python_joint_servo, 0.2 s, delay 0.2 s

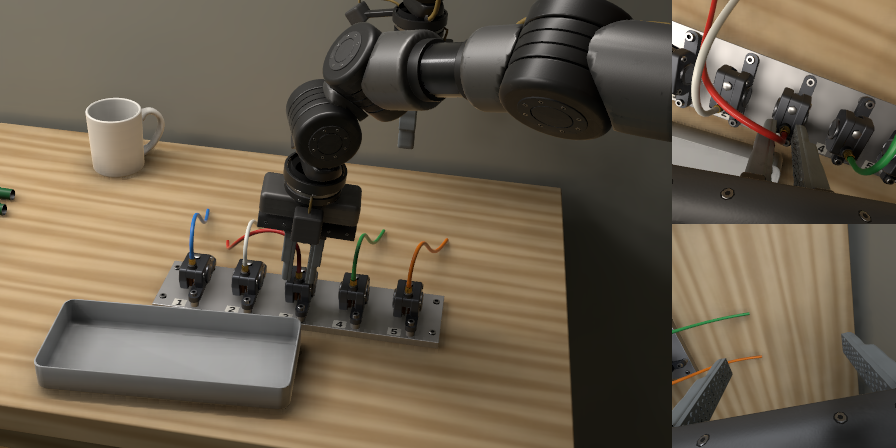R joints 111 -23 135 90 54 19 -155, 579 -257 151, 0 0 -100, 0 -100 0, 110. L joints 89 -18 -141 33 -47 35 75, 679 -1 66, 12 -7 -99, -99 -12 -11, 17. Torso joints 807. Camera 508 918 753, 12 -82 -55, -99 -17 4
right.servo_j([1.946, -0.410, 2.359, 1.578, 0.936, 0.338, -2.711])
right.gripper.move(0.110)
left.servo_j([1.554, -0.311, -2.463, 0.574, -0.827, 0.614, 1.316])
left.gripper.move(0.017)
torso.move(0.807)

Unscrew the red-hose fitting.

right.servo_j([1.945, -0.410, 2.359, 1.579, 0.935, 0.336, -2.712])
left.servo_j([1.550, -0.308, -2.438, 0.572, -0.845, 0.594, 0.932])
left.gripper.move(0.000)
